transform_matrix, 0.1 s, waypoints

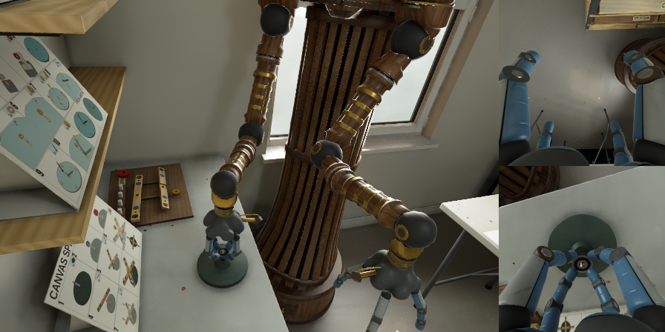R 654 -75 81, 0 0 -100, 98 -20 0, 33, tips 0 -26 178, 27 1 179, 0 27 179, -26 0 179. L 604 407 138, 0 0 -100, 0 -100 0, 195, tips 0 110 179, 110 0 179, 0 -110 179, -110 0 179. Base. Camera 1212 302 869, -74 -40 -55, -51 85 7
right matrix: 0.202 0.979 -0.002 0.654 0.979 -0.202 0.000 -0.075 -0.001 -0.002 -1.000 0.081; gripper: 0.033; thumb: 0.000 -0.026 0.178; index: 0.027 0.001 0.179; middle: 0.000 0.027 0.179; ring: -0.026 0.000 0.179
left matrix: 1.000 0.000 -0.002 0.604 0.000 -1.000 0.001 0.407 -0.002 -0.001 -1.000 0.138; gripper: 0.195; thumb: 0.000 0.110 0.179; index: 0.110 0.000 0.179; middle: 0.000 -0.110 0.179; ring: -0.110 0.000 0.179
base: 0.000 0.000 0.000

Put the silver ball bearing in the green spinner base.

right matrix: 0.193 0.981 -0.008 0.654 0.981 -0.193 -0.001 -0.075 -0.002 -0.008 -1.000 0.069; gripper: 0.018; thumb: 0.000 -0.010 0.170; index: 0.007 0.001 0.169; middle: 0.000 0.006 0.168; ring: -0.007 0.000 0.170
left matrix: 1.000 0.000 -0.001 0.604 0.000 -1.000 0.002 0.407 -0.001 -0.002 -1.000 0.137
base: 0.000 -0.001 0.001
